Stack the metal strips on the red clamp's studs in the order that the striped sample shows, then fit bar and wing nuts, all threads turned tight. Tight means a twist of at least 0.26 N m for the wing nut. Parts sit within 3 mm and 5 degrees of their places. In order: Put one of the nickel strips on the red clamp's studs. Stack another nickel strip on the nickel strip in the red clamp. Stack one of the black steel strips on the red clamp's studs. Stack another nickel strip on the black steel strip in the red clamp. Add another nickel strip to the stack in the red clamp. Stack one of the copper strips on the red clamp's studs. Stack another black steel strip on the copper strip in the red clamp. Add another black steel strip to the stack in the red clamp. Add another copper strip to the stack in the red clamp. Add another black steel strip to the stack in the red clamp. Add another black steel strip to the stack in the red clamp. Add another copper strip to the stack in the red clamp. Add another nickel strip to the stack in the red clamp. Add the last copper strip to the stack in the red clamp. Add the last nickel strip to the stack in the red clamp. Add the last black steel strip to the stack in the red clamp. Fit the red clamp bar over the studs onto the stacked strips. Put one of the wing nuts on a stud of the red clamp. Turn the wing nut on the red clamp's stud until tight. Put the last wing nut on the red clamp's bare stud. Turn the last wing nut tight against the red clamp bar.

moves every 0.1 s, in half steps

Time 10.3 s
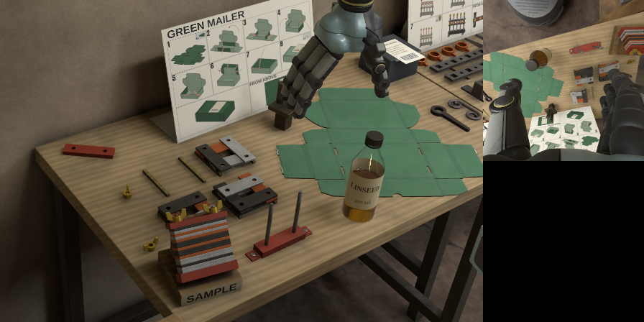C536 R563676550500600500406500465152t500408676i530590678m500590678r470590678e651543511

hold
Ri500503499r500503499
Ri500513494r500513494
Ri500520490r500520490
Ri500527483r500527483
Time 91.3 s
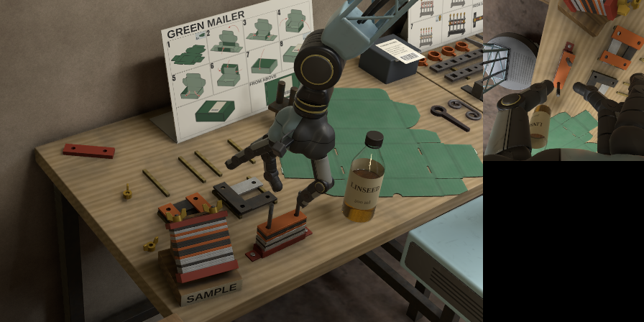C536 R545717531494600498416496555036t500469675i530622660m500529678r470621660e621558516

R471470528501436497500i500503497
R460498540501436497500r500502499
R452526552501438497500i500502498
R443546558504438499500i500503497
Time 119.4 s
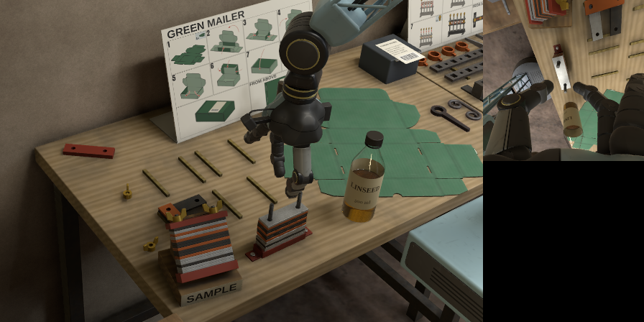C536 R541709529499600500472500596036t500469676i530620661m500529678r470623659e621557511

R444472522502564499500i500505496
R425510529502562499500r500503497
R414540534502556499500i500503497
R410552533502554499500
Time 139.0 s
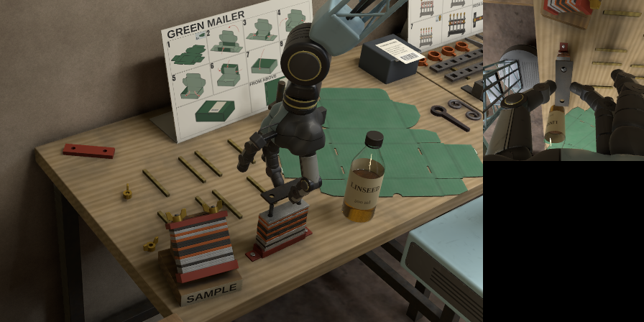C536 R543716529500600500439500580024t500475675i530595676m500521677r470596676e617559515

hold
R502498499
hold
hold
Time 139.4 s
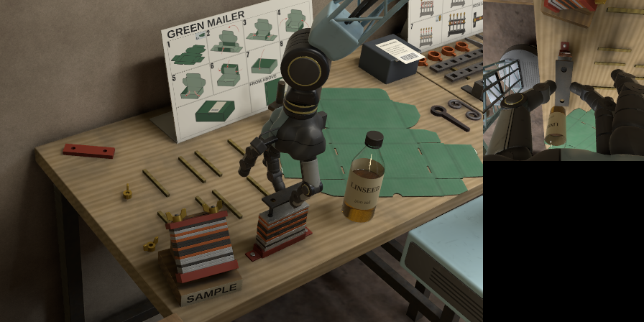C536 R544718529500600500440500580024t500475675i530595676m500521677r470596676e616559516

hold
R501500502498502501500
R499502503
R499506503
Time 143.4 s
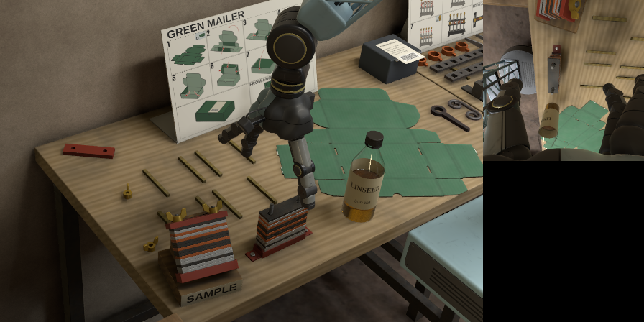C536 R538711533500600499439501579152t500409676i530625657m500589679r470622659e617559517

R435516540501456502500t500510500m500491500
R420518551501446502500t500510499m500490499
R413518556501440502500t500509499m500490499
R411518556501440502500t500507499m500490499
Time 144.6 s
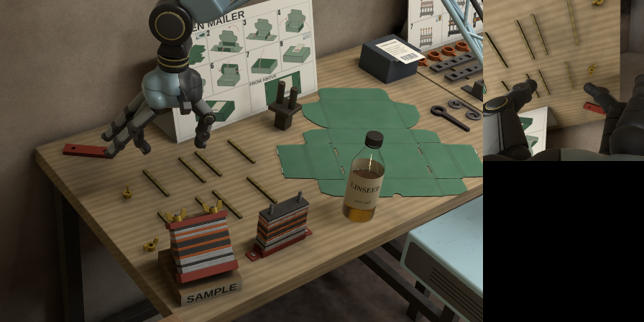C536 R483722566500600498406499465086t500438676i530625657m500547677r470621660e581590552

R413518556499442504500t500509500m500489486
R412518554499442503500t500509500m500490487
R410520554501442502500t500509498m500497493
R410520554501442504500t500510493m500497496
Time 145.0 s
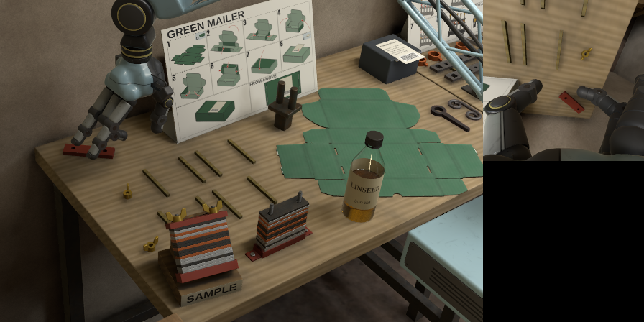C536 R465726578499600497430498429062t500449676i530625657m500534662r470621660e570609562

R416520551499442504500t500511488m500497499
R421522547499444503500t500511484
R431536541501442502500t500510488
R441554532501438502500t500506498i500499501m500497499
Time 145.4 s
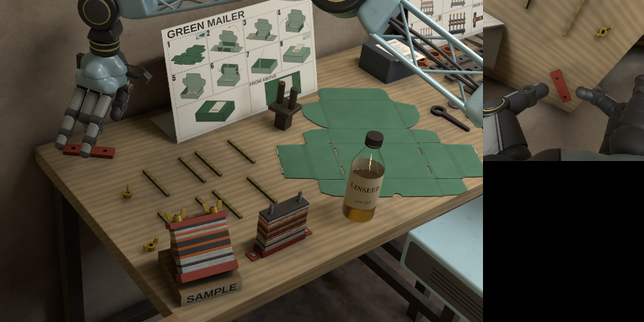C536 R449731588500600495465496406044t500464660i530625657m500531660r470621660e558633566

R461562523501444504500t500495505i500501500m500499499
R478560509501456504500t500497501
R492538502501474502500t500501496m500501500
Rt500505496
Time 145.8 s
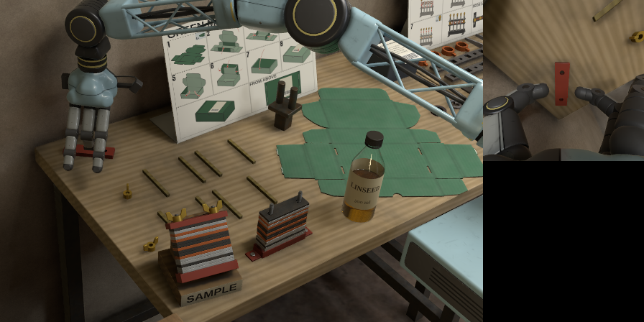C536 R443743592500600495497495400044t500463660i530624657m500530660r470621660e552648566

Rt500502499i500500499m500497499
R500498500t500504499i500498502m500490497r500500499
Rt500499499i500502498m500501500r500503497
Rt500502499i500505496m500503501r500505496
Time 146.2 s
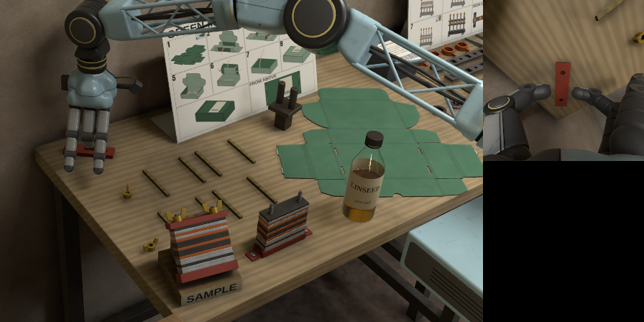C536 R443743592500600495497495400035t500466658i530621660m500525658r470619662e552648566

Rt500501500i500504496m500506502r500503497
Ri500502498r500505496
hold
R502514499503500501500r500502498
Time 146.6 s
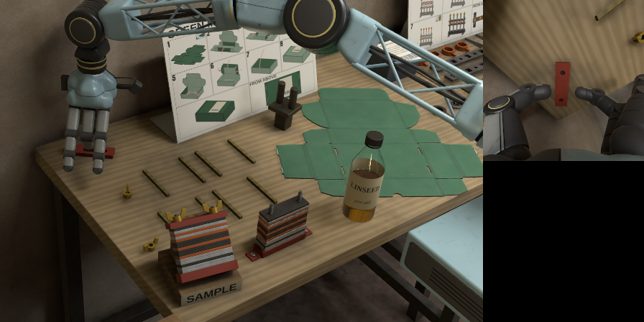C536 R443743592500600495497495400040t500467658i530625657m500531660r470624657e552648566

R506532498
R506542498
R503536501t500501500m500499500
R500524500t500505500m500496500
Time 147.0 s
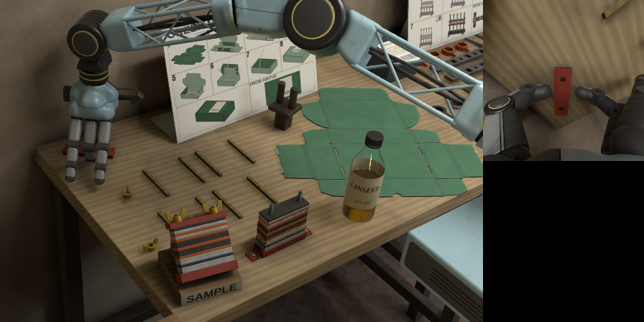C536 R444750592500600496497496400040t500467658i530625657m500531660r470624657e552650566

R500510500t500508500m500493500
R500502500t500511500m500490500
R500500500t500510500m500489500
Rt500498499i500499501m500498499r500499501
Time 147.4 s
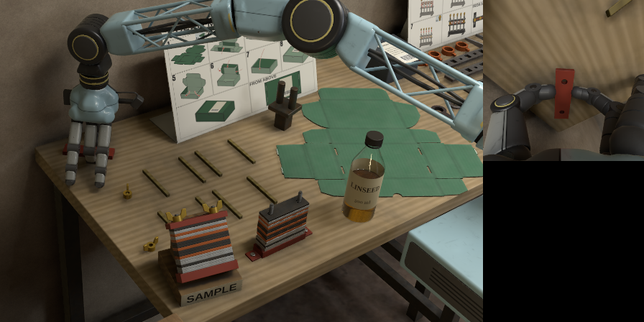C536 R444752592500600496497496400025t500475659i530625657m500524661r470624657e552651566

Rt500502496i500494505m500490493r500495505
Rt500508493i500493506m500482488r500493506
Rt500511494i500492506m500482490r500493506
Rt500513495i500492506m500480491r500492506
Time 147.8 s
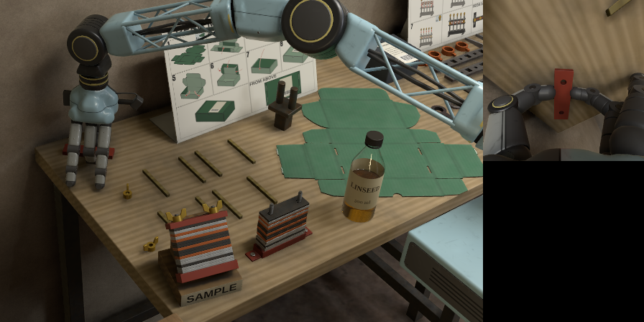C536 R444752592500600496497496400023t500475657i530618663m500521658r470618662e552651566

Ri500492506r500492506
Rt500514494i500492505m500480490r500492506
Ri500492505m500479489r500492505
R501502502i500492505r500492505
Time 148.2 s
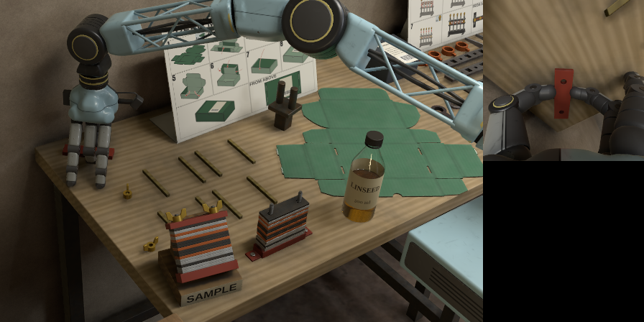C536 R444752591500600496497496400023t500475657i530611667m500521659r470612667e552651566

R501502504i500492505r500492505
Ri500492505r500492505
hold
Ri500492505r500492505
hold
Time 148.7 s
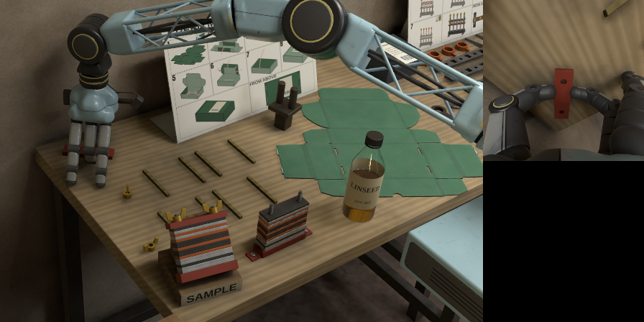C536 R444752591500600495497495400023t500475657i530609669m500521659r470609669e552651567

R502496506
R502474506504498501500i500492505
R503444503504494501500i500492505
R505410496504490501500i500494503r500496502
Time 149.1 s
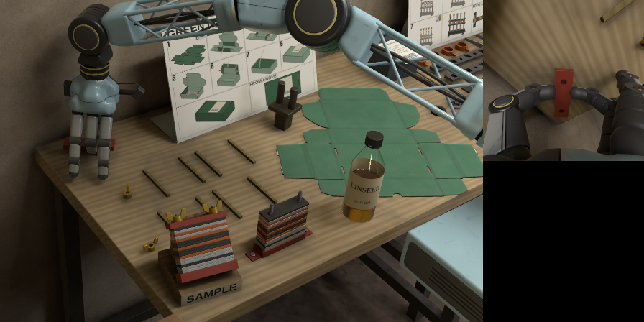C536 R444744592499600496500496400022t500475658i530601674m500521659r470603673e553647567

R516394491503486501500e527428506
R541402483501484502500i500498501r500497501e552408525
R563422473501482502500i500497501r500497501e571396532
R581450463501484502500r500497501
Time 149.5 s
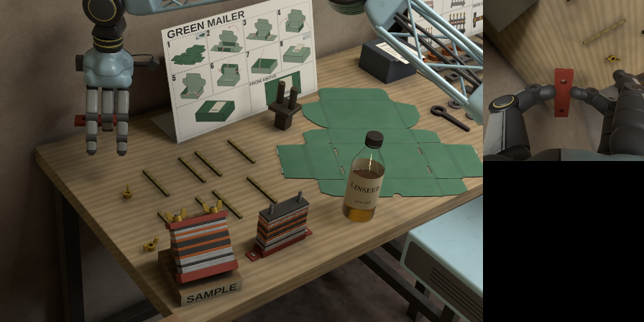C536 R453726588498600498512498401022t500475658i530597676m500521659r470598675e563629570

R587472457498486501500r500496502
R597486456498486501500i500498501
R603486454498486501500
R608486450498484501500
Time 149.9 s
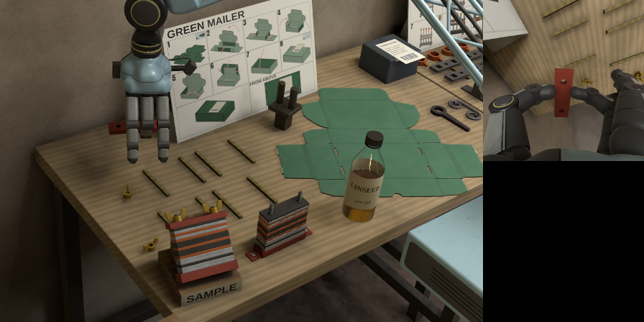C536 R473723578497600498522499402022t500475658i530595677m500521659r470595676e580609573

R606486451498484501500
R606488451498486501500
R606488451498486501500
R606488451497484499500
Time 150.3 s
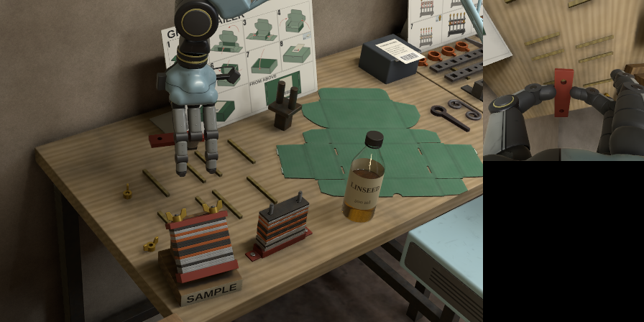C536 R495720567495600498533499406022t500475658i530594677m500521659r470595676e596592571

R604488451497484499500
R603488448498486501500
R602486444498486501500
R598486439498486501500
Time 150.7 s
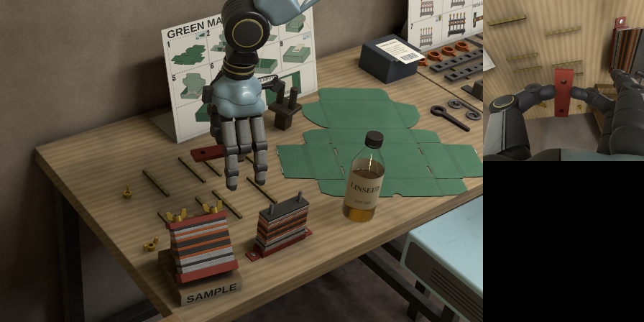C536 R514718557495600497542500409022t500475658i530594677m500521659r470595676e611580565

R595488437497486499500
R593488432497484499500
R590488427498484501500
R585490424498486501500
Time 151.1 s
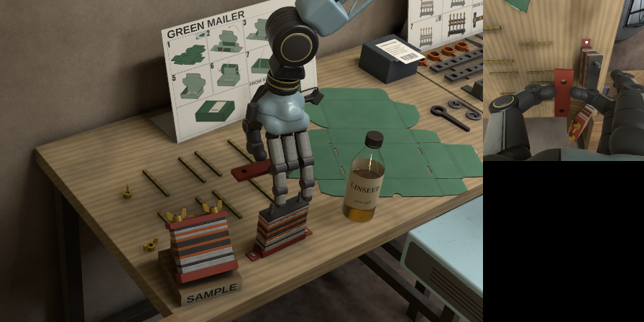C536 R536716541494600496553500415022t500475658i530594677m500521659r470595676e623569555

R581494425498486501500e550468459
R562510444498486501500e527484481
R536530469497488499500e499502504
R513528487
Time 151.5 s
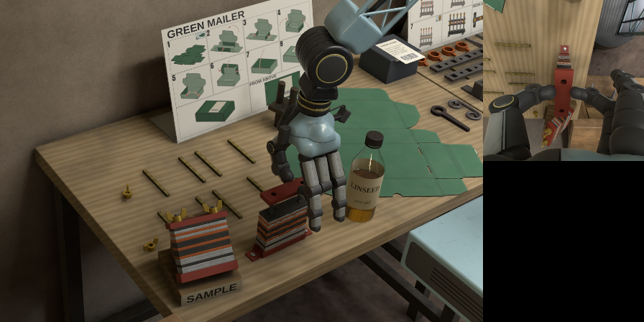C536 R547720531494600496560500420022t500475658i530594677m500521659r470595676e629565549

R501512496497498499500
hold
R500498500
hold
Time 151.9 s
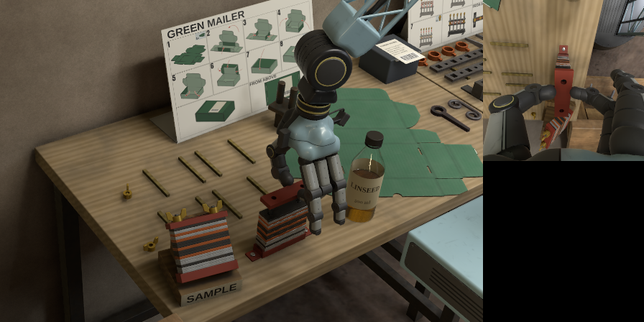C536 R547720531495600495560499420022t500475658i530594677m500521659r470595676e628566550

hold
hold
R497498499
hold
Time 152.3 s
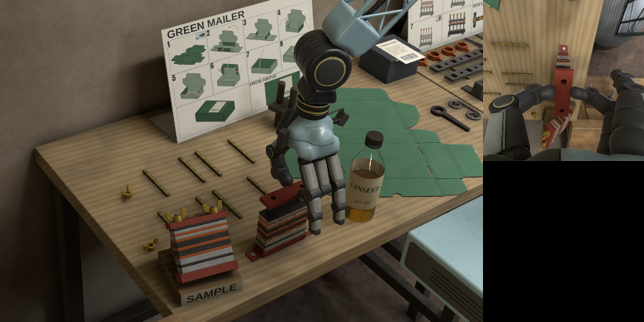C536 R547720531495600495560499420022t500475658i530594677m500521659r470595676e628566550

hold
hold
R500502500
R497506499
R497510499
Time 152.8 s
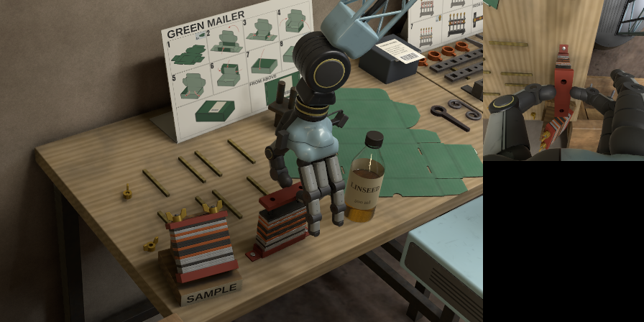C536 R547721530495600495560499420022t500475658i530594677m500521659r470595676e627566551

R498510501
R501506502
hold
hold
R503496501
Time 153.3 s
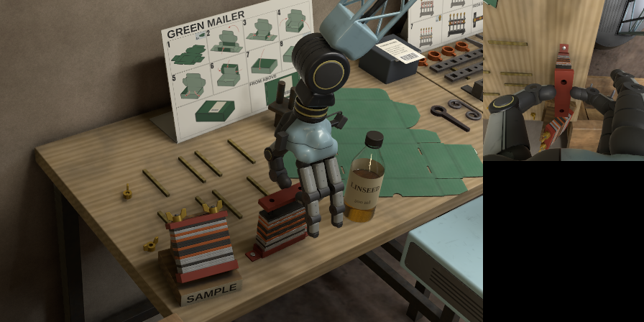C536 R546721530495600495560499420023t500475657i530594677m500521659r470595676e626567551

R501488502
R497484511
R493484523
R489490531
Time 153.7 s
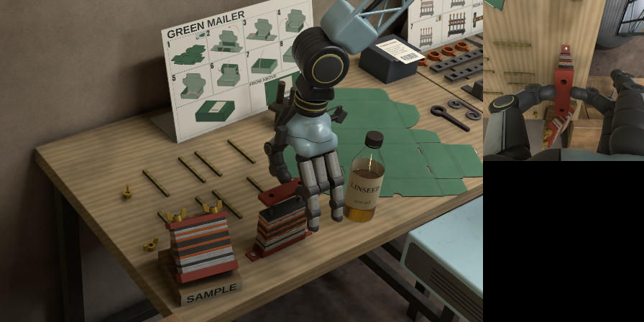C536 R546719533495600495560499420022t500475658i530594677m500521659r470595676e628566551

R492494532
R494498521
hold
R500498500
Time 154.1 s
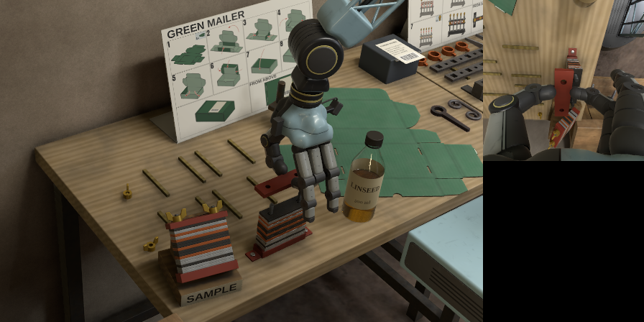C536 R544719537495600495560499420022t500475658i530594677m500521659r470595676e629567554

hold
hold
hold
hold
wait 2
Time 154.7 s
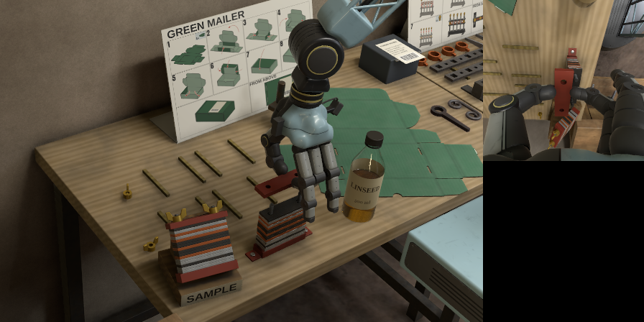C536 R545718537495600495560499420022t500475658i530594677m500521659r470595676e629567554

R505500484
R511502469
R512506467501498502500
R509510476
